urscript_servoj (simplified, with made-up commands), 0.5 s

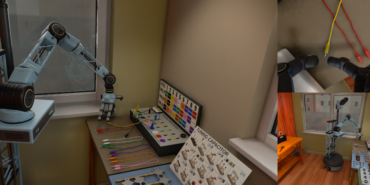R joints -86 56 -47 103 48 45 121, 483 504 824, 5 -8 -99, -26 -96 7, 18, tips 0 -23 157, 30 123 158, 0 18 159, -30 124 158. Torso joints 501. Base. Camera 609 -1118 1631, 4 93 -35, 100 -2 8
servoj([-1.4928, 0.9792, -0.8146, 1.7926, 0.8335, 0.7911, 2.1052])
rq_move(225)
set_thumb([0.000, -0.023, 0.157])
set_index([0.030, 0.123, 0.158])
set_middle([0.000, 0.018, 0.159])
set_ring([-0.030, 0.124, 0.158])
set_torso([0.501])
set_base([0.000, 0.000, 0.0000])

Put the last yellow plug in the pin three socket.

servoj([-1.5091, 0.9755, -0.7883, 1.8510, 0.8545, 0.7435, 2.0909])
rq_move(222)
set_thumb([0.000, -0.023, 0.158])
set_index([0.030, 0.125, 0.157])
set_middle([0.000, 0.020, 0.160])
set_ring([-0.030, 0.125, 0.156])
set_base([0.000, 0.000, -0.0001])
